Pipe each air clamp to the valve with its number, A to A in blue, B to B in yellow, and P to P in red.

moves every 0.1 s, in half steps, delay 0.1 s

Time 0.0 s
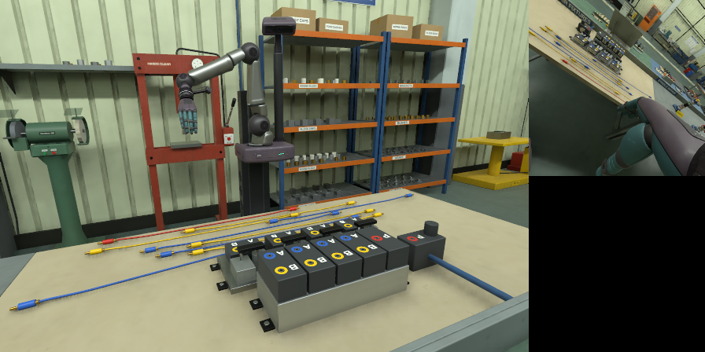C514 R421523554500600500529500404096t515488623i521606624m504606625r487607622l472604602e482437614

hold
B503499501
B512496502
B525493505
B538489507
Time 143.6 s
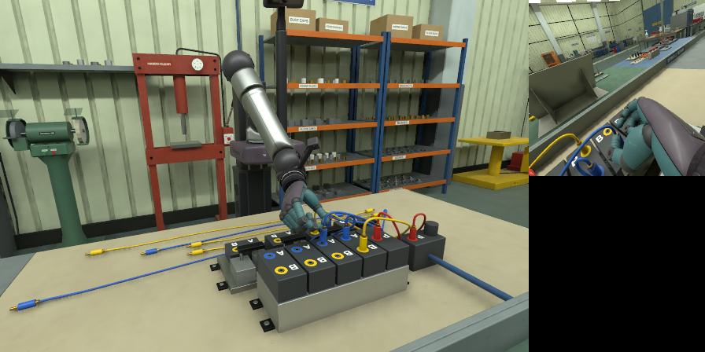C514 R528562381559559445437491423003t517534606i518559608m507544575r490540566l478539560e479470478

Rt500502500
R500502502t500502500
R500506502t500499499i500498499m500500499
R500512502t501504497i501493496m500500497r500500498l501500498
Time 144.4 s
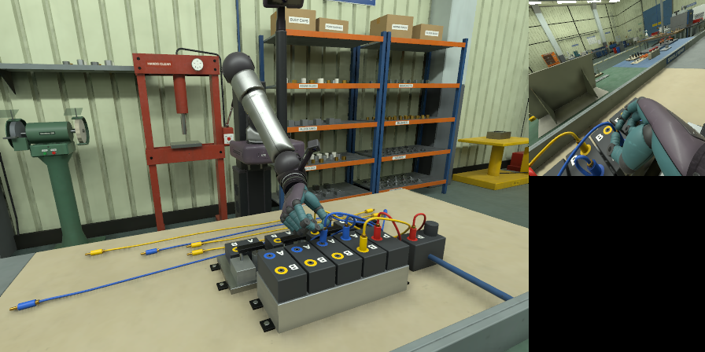C514 R528563381559558444437490423000t520536605i520555607m507544571r490540563l479539557e479472477

R501540506i501491496m500500497l501500498
R501542506t498508497i501492496m500500497r500501497l500500498
Rm500500497l500500498
Ri500491497m500500497r500501497l500500498
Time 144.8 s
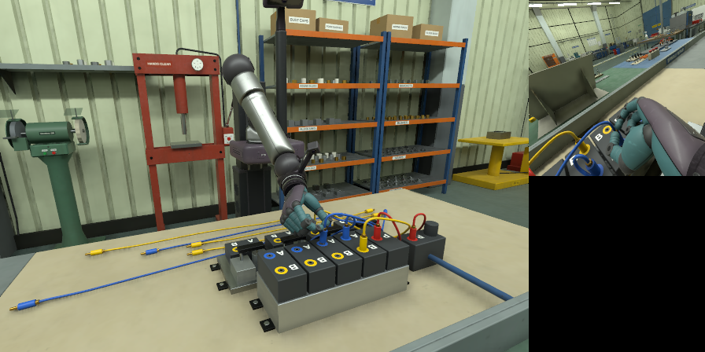C514 R528564381559557443437489423000t521536605i520556606m507544567r490540559l479539554e479474477

Rt498510496i501489496m500500497l500501498
Rt498512495i501488495r500501498
Rm500501498l500501499
R504524503t498506498i500493498m500501500
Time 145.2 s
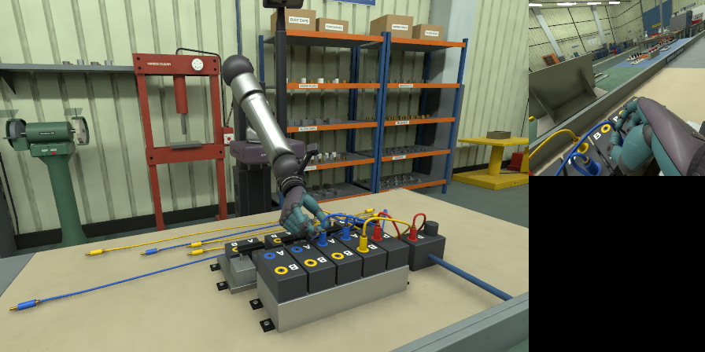C514 R528565382559558444437490423000t522536604i521556606m507544564r490541557l479540552e478474477

R504510501t499500500i499499500m500500501r500499501l500499501
R504500501t499498500i499502500l500499501
R502494500t500495501i500504500
R502490500t499494501i499505501
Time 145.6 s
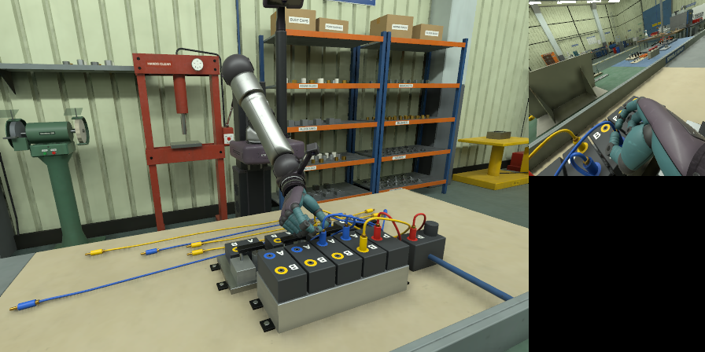C514 R528565381559559445437491423000t522535604i521556605m507544564r490540558l478539552e479473477

R500486502
R495474505t498499500i498504501m500499503r500500502l501500502
R488456510t498500501i498503501m500500506l501500503
R485430520502502500500t497500501i498503501m500500506r500501504
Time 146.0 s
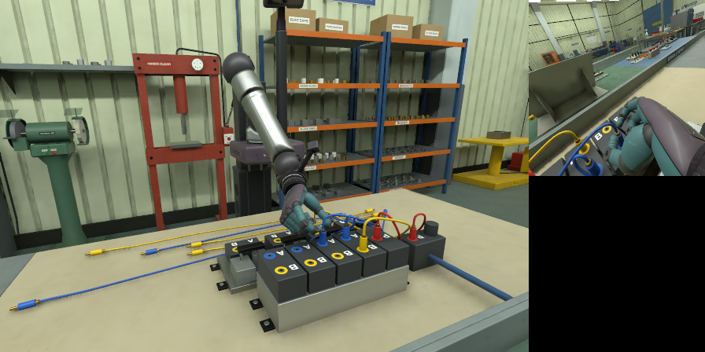C514 R528562381559559445437491423008t520530605i519562607m507544566r490540559l479539554e479470479

R485406532506504501500m500500506r500500504
R496404550516508502500l500500502
R517422570525516506500
R538452581533522507500m499500501r500500502l500500502
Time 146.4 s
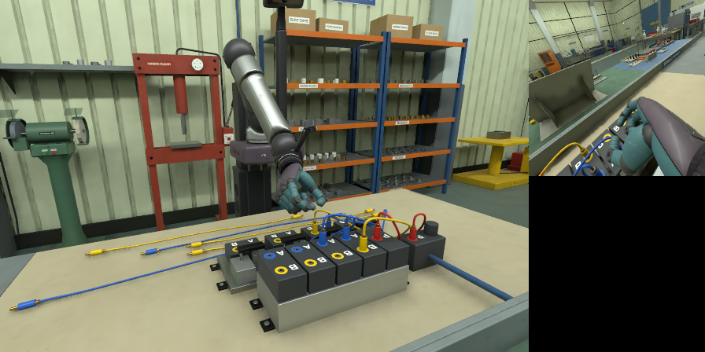C514 R526549387557562446435494424009t518530606i518564607m507543573r490540563l479539556e484453490

R554482583535526508500l500500502e627428568
R560502580537526508500m500500501r500500502e596458547
R565520579539526508500m500500501l500500502e563482526
R567530579541526508500
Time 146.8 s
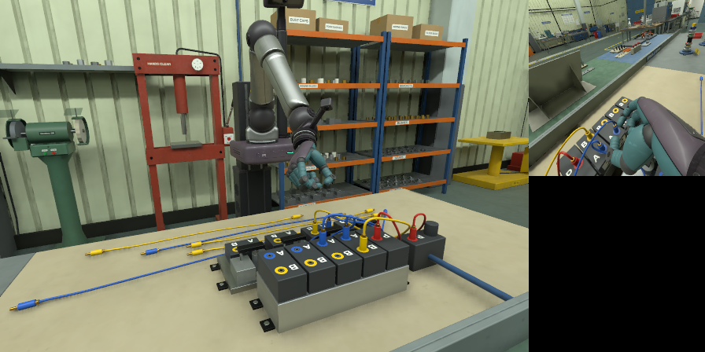C514 R534545400547574452425505434009t518530606i518564607m506543574r490540565l478539558e501444499

R570538580543526507500
R570540582543526507500
R570540582543526509500
R570538582543526509500
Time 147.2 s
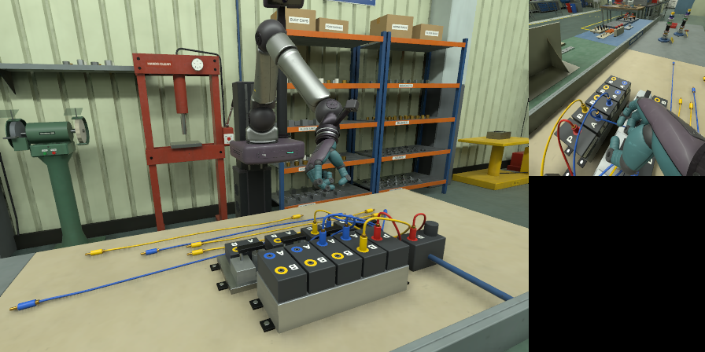C514 R545552414537586464415516449009t518530606i518564607m506543574r490540566l478539560e507446498

R569536580543528509500
R569534580541528508500
R569534580541528508500
R569534580541526508500
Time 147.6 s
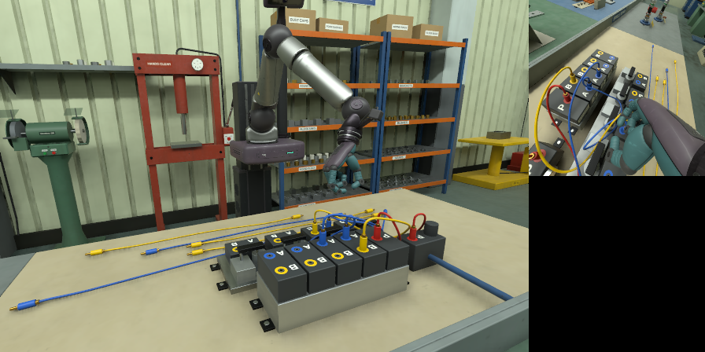C514 R558559429527595483407521471009t518530606i518564607m506543574r490540566l478539560e513452493

R569534578541526506500
R567536577541526506500
R567536575541526506500
R567536575541526508500
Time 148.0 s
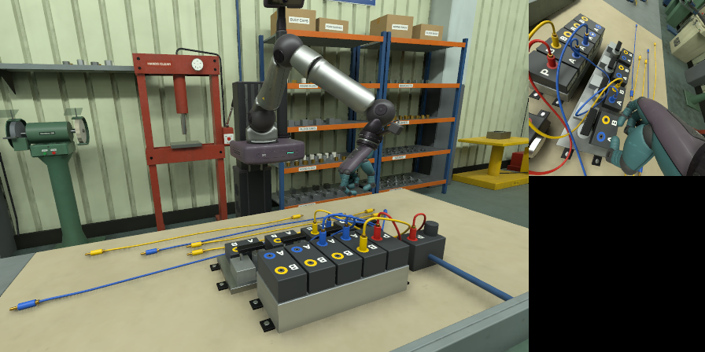C514 R568564441523597500403522488009t518530606i518564607m506543574r490540566l478539560e521462487

R567534575541526508500
R567534575539528508500
R567534575540528506500
R567534577540526506500
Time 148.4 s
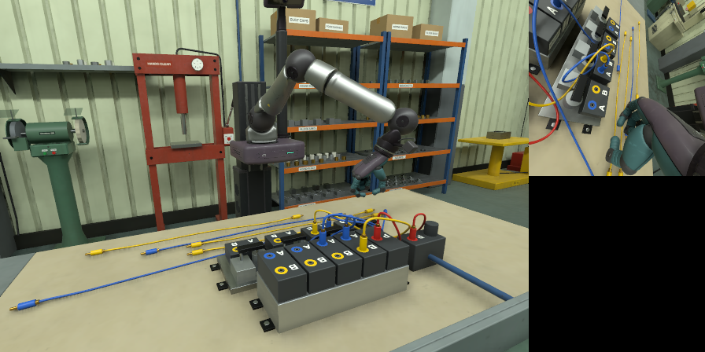C514 R580570454519596519402518508009t518530606i518564607m506543574r490540566l478539560e531475483

R565534577541526507500e547600481
R565536575541526508500e543610484
R565538575541528508500e541622486
R565540573537526508500e535626493
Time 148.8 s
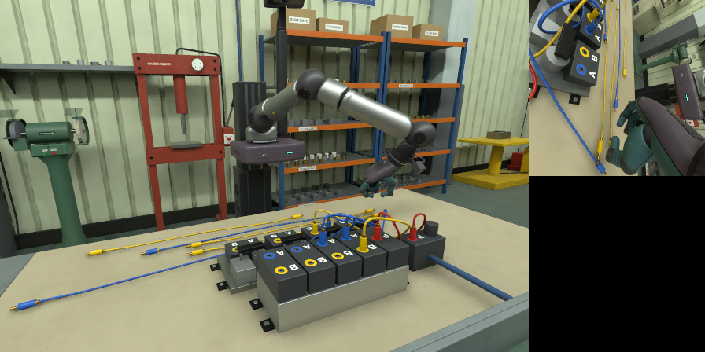C514 R593577469519589540405508529009t518530606i518564607m506543574r490540566l478539560e539492480

R565544575530520505500e536614504
R556548568522514503500e536592516
R539548551e528572515
R522540530
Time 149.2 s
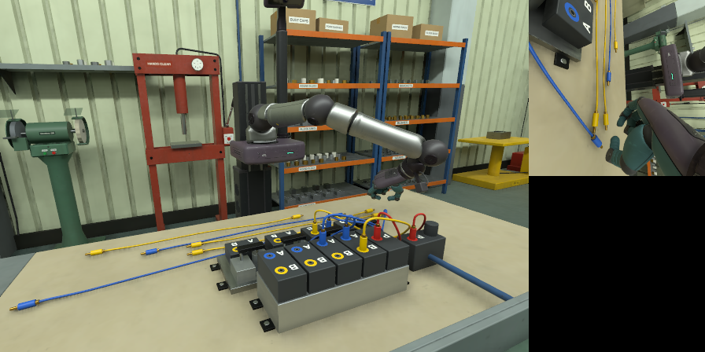C514 R602583480521584551408500538009t518530606i518564607m506543574r490540566l478539560e545508482

R508524513
R501510504
hold
hold
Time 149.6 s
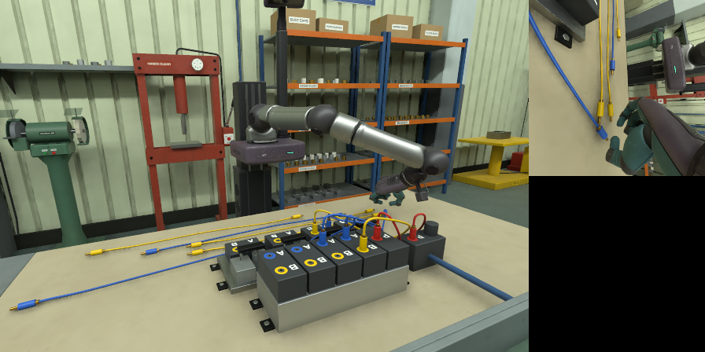C514 R604588482521583552408500539009t518530606i518564607m506543574r490540566l478539560e546512482

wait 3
R496498499
hold
hold
R496512501500502500500
R498528502
R498540502500504498500
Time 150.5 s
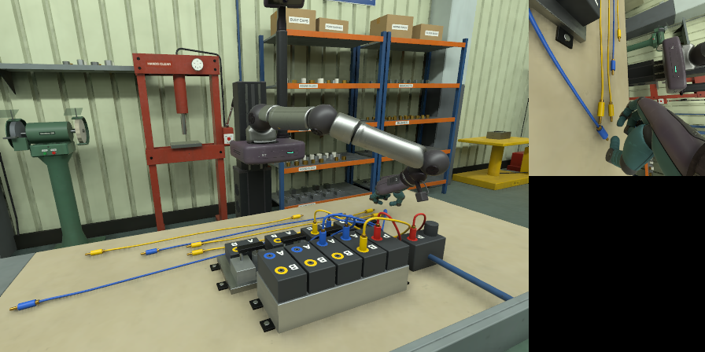C514 R604589482522583552408500539009t518530606i518564607m506543574r490540566l478539560e546513482

R500542502
R498536502
R498528502
hold
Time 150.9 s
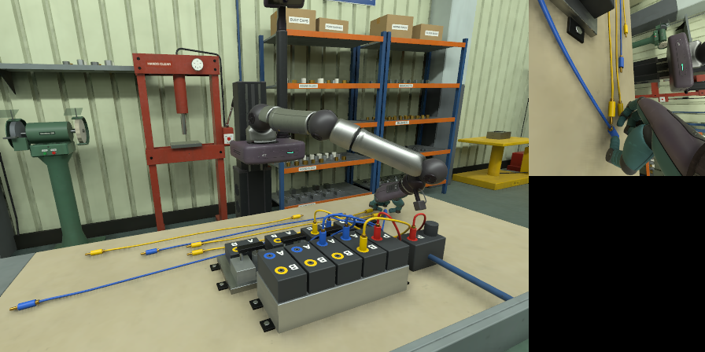C514 R604595482523583551409500541009t518530606i518564607m506543574r490540566l478539560e546518483

R498506502
hold
Ri500500501
Rt500499501
Ri500501501
Rt500504500i501495500
Rt500505500
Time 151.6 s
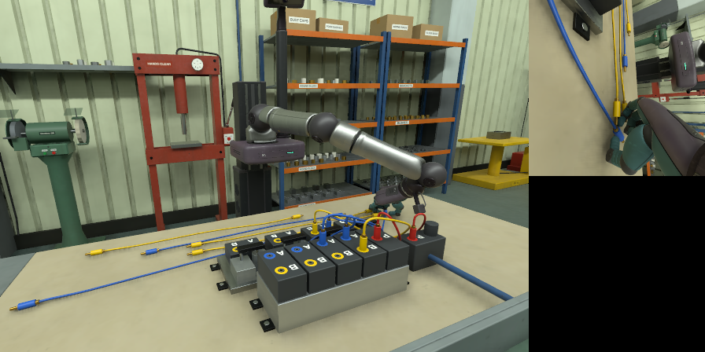C514 R604597482523583551409500541009t518530606i518564608m506543574r490540566l478539560e547518483

hold
Ri500496500
Ri500496501
Rt501508495i502490495m500500499r500500499l501500499
Rt503520487i504481487m500500497r500500497l501500497
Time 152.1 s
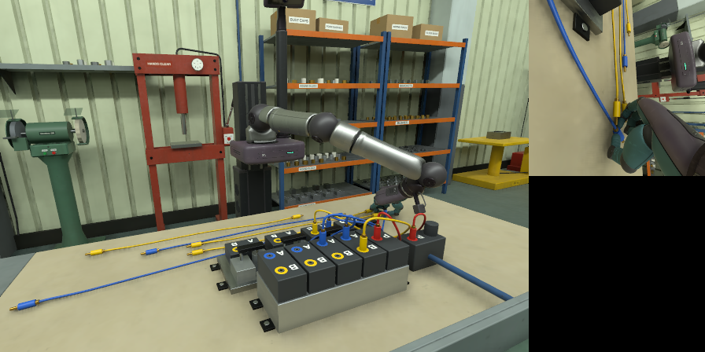C514 R604597482523583551409500541002t517534606i518559608m506543574r490540566l478539560e547518483

Rt505528478i507474477
Rt504528479i506474478m500500497r500500497l501500497
Rt504530477i506472477m500500497r500500497l501500498
Ri507472477m500500497l500500498
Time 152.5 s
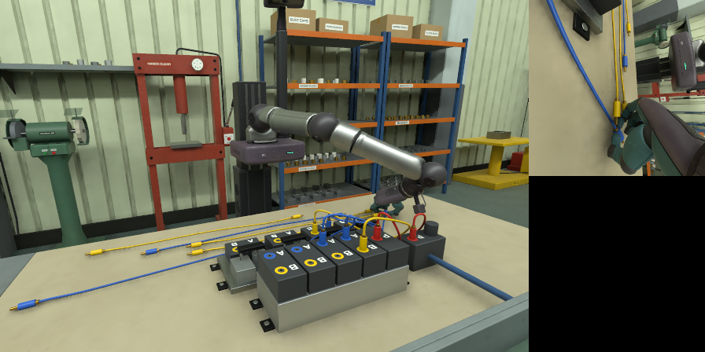C514 R605597482523583551409500541001t518536606i519559607m506543570r491540562l479539556e547518483

Rm500500497r500500497l500500498
R497498504
R497494504i507471476m500500497r499501497l500501498
R497484504
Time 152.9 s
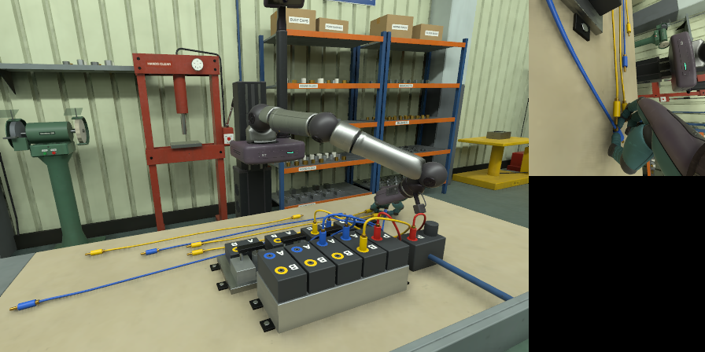C514 R605597482523583551409500540000t518536606i518559608m506543567r490540559l479540554e547518483

R496474501t504527478i507472477m500500497l500501498
R491460495t503524482i506474480m500500497r500501498l500501498
R481450481t503520486i505478484r500501497
R468440469494498501500t502516489i504481488m500501497l500501498
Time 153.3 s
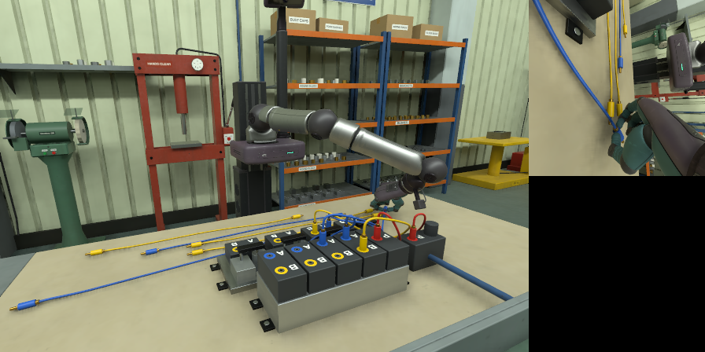C514 R604591481523583551409500541000t518536606i518559608m506543563r490541556l478541551e545514482

R460430457486494500500t501513491i503484490r500501499
R458426459474488500500m500502499r500502500
R463430464466484499500
R468436469460482500500
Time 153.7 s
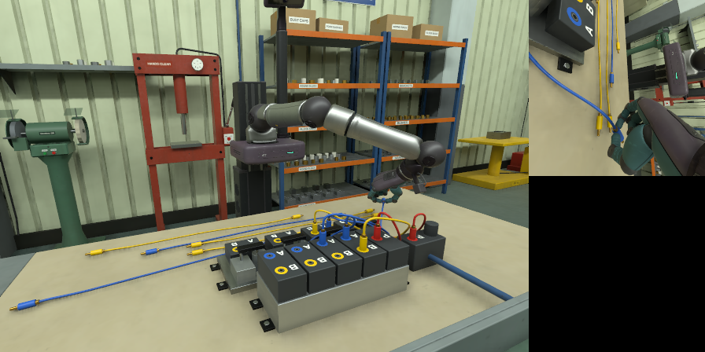C514 R597580474521588542407505535002t517535606i519558608m506545561r490543555l478542550e538501478

R470442473458480499500
R470442473460482500500
R472442473467486501500
R477452478478490501500
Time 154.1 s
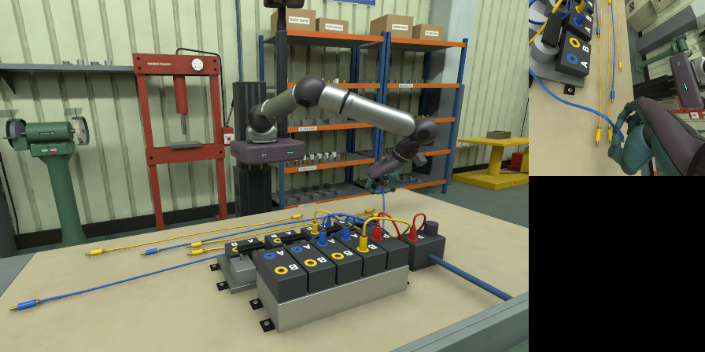C514 R593571469518596523404512523002t517535606i519558608m506546561r490543555l478542550e533486479

R486470486
hold
hold
hold
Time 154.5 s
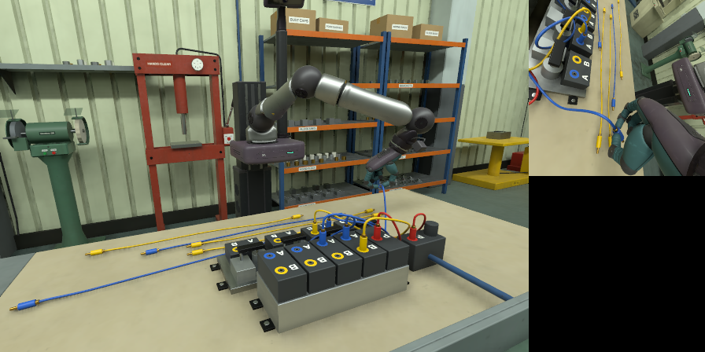C514 R591567466517597518403513520002t517535606i519558608m506546561r490543555l478542550e532482480

R490472498498500500500
R483444495494500499500
R473408490490498500500t502514493m500500501l500500501
R466388487484494500500
R462372486480492501500
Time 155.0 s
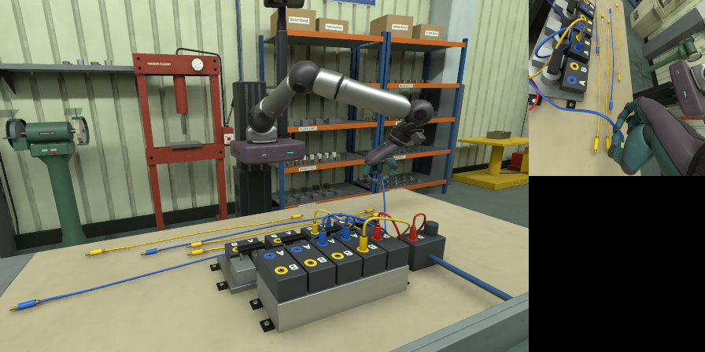C514 R589558465517597515403514519002t517535606i519558608m506546562r490543555l478542550e527474482

R460366486478492501500
R460364484476492500500
R460364484476492500500
R458364481476492500500
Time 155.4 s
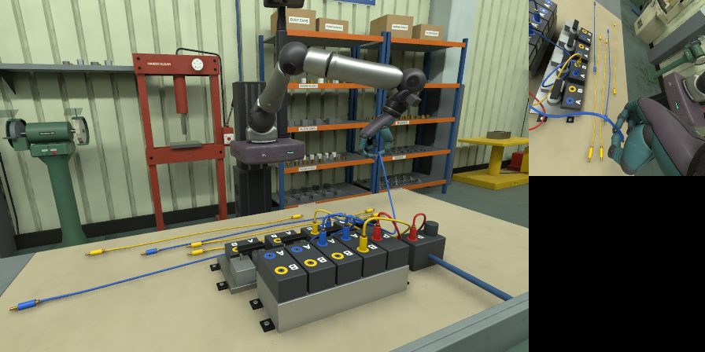C514 R583536462517599503402516513002t517535606i519558608m506546562r490543555l478542551e520459489

R459366477476492500500
R461370464476492500500
R464378446476492500500
R470398420476492500500
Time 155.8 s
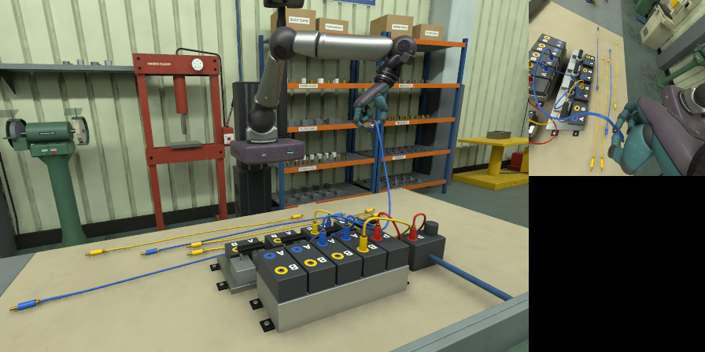C514 R576514457517598490402518505002t517535606i519558608m506546562r490543555l478542551e514448496

R478422397476492500500
R485456378475492502500t503518490i503482487
R490486369475492502500t504521488i504480485
R490522371476492500500t504524485i504477482
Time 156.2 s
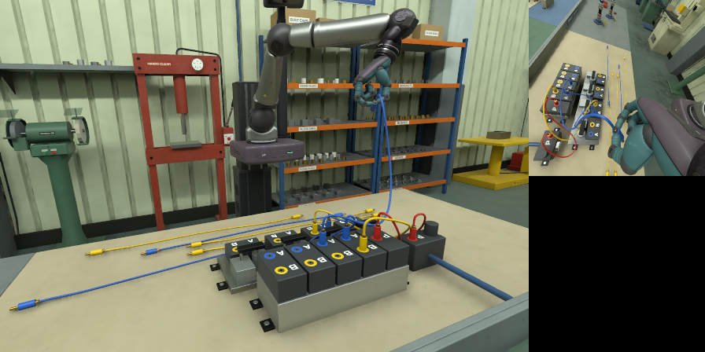C514 R573501439517596477402517498002t517535606i519558608m506546562r490543555l478542551e515450495

R484554384474492500500t505526482i506475479
R475588411474492500500t504529478i507474476
R469614440474492500500t504530477i507473475
R464630470474492500500t504531476i508472475
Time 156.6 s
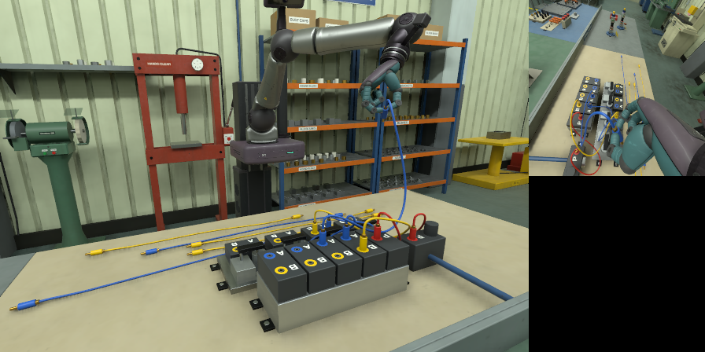C514 R571511419518592465402516492002t519535607i518558608m506546562r490543555l478542551e514455490

R459636492476492498500
R447632500476492498500
R432624497476492498500
R411606488476492500500
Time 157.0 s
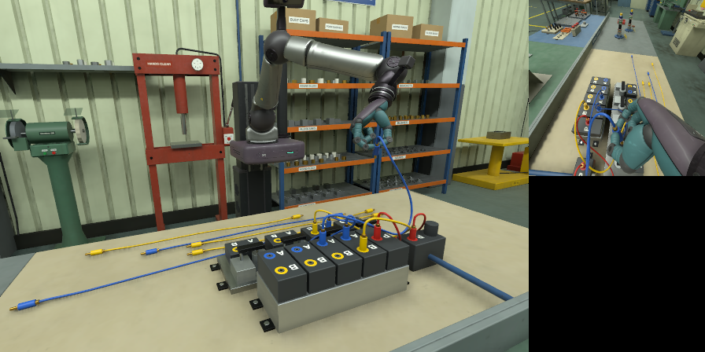C514 R564533416520586453402515485002t519536607i518559608m506546562r490543555l478542551e509455489

R394588479476492500500i508470474
R379562473476492500500
R369542467478492499500
R366524463478492501500
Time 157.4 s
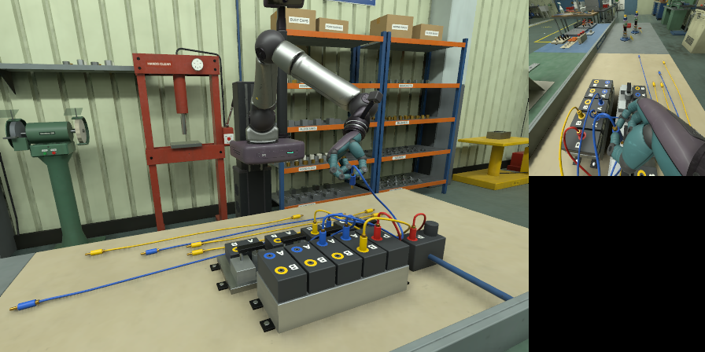C514 R547547412522578442403512479002t519536607i518559608m506546562r490543555l478542551e500453489

R362516462478492501500t503527479i507472477
R362516462476492500500t502523483i506475481m500500498r499501498l500501499
R362516466476492500500t501519487i505478485l500501498
R363526472476492500500t500515490i504482488l500501499
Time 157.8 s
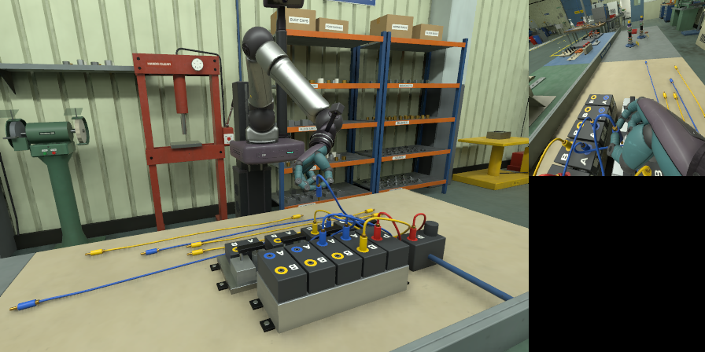C514 R524550405525570433404508473002t519536607i518559608m506546561r490544555l477542550e491451491

R365534485476492500500t500515491i504483489r500500501l501500500
R372552502476492500500m500500501l501499501e430532481
R384566518478492501500
R407580528482494499500m500500502
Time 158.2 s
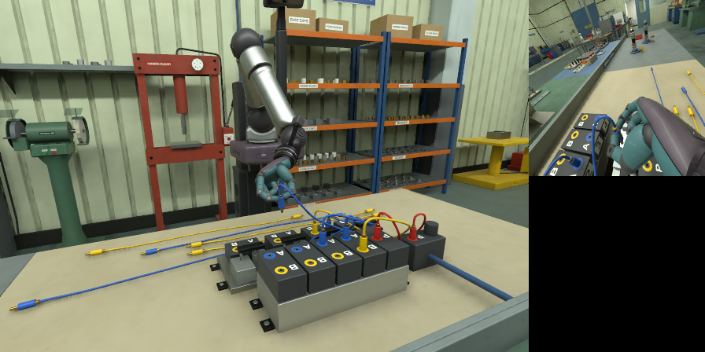C514 R502556402528560425406504467002t518535607i518558608m506546561r490544555l478542550e480455489

R429584529
R458576522494498499500
R480560513
R493536505
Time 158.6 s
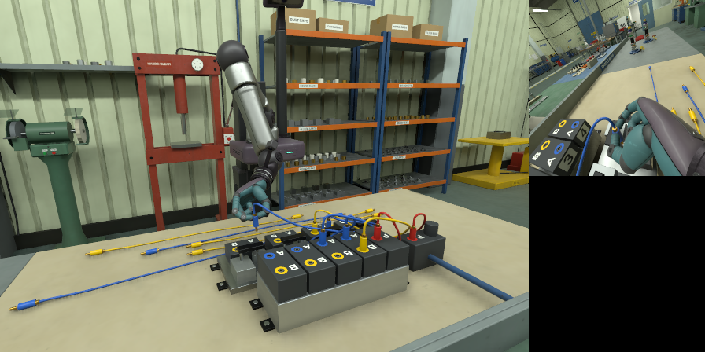C514 R490570406530556422406502465002t518535607i518558608m506546563r490544555l478542550e473465483

hold
hold
hold
hold
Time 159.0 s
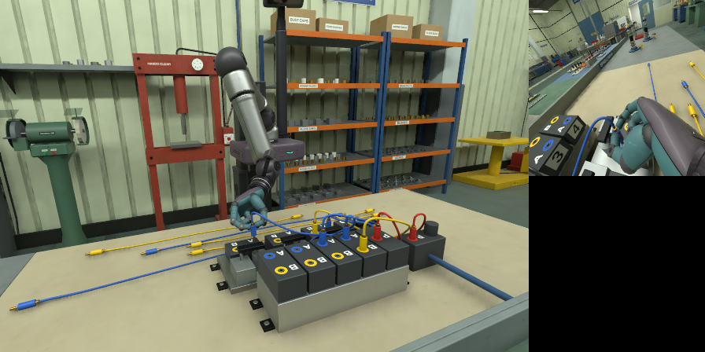C514 R490573406530555422406502465002t518535607i518558608m506546563r490544555l478542550e473467482

hold
hold
R502498502
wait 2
R502508502497494506500
R502516502494490511500
R502520502494490511500
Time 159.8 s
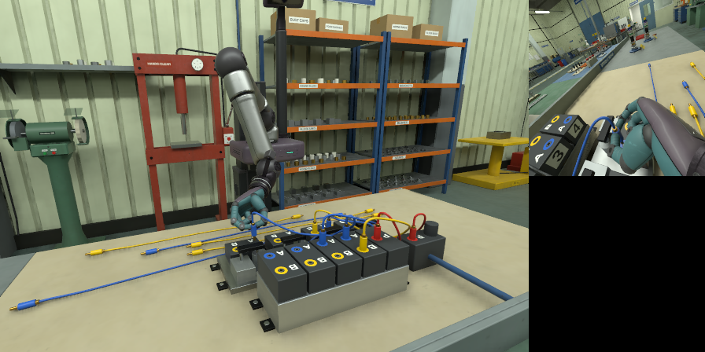C514 R490574406531555422407499463002t518535607i518558608m506546563r490544555l478542550e473468481

R502518502
R502514502
R499512504
R499508504
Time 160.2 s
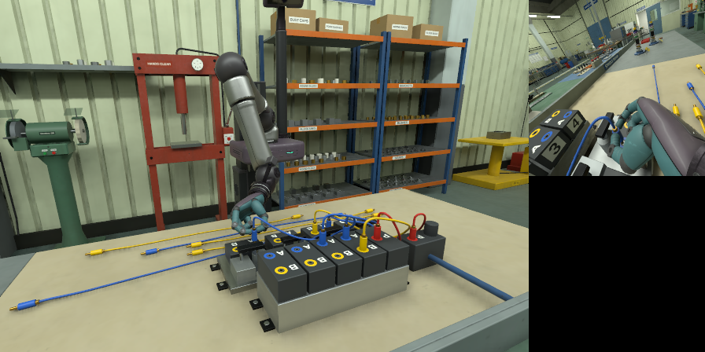C514 R490577406531555422408496460002t518535607i518558608m506546563r490544555l478542550e473472479

R500504502
Rt500517490i504482487r500499500l500500501
Rt501520487i505479484
Rt502523485i506477482
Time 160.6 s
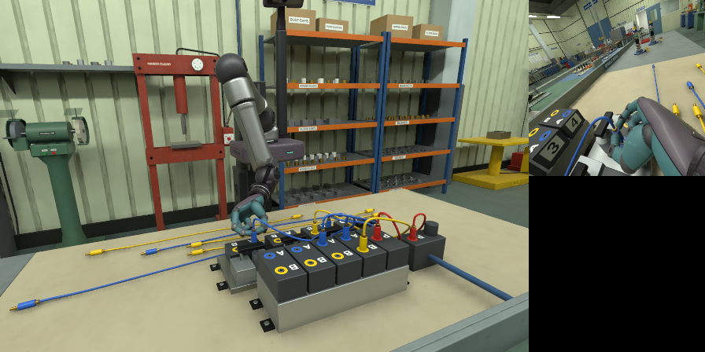C514 R490578406531555422408496461002t518535607i518558608m506546563r490543556l477542551e473472479

Rt502526482i506475479l501500500
Rt503529478i507472475
R499502504t504531476i508471473
R499506504
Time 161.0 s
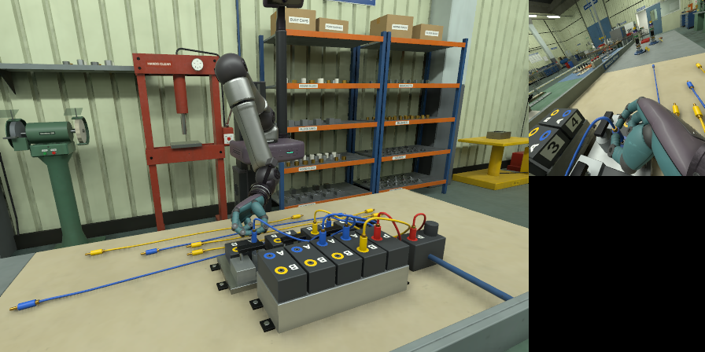C514 R491578406531555422408496460002t518535607i518559608m506546563r490543556l478542551e473472479

R499508504t504530476
R499510504i508470472
R501512504
R501514504
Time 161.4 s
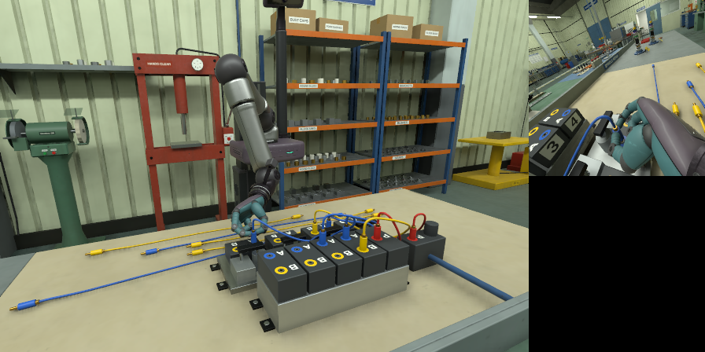C514 R490578406531555422408495461001t518537607i518560608m506546563r490543556l478542551e473473478

R501514504
R501512504
R499512504t503528478
hold
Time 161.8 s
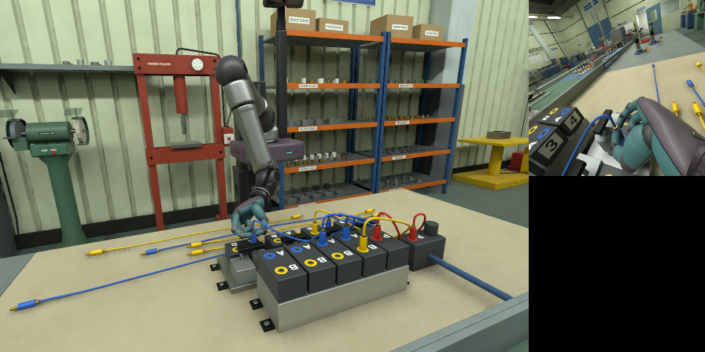C514 R491579406531554422408495461001t519537606i518560607m506546563r490543556l478542551e473474478

hold
R499506504t501520487i505477485
R501502504t500505497i501493497
R501500504t500499500i500501500
Rt500497500i500504500
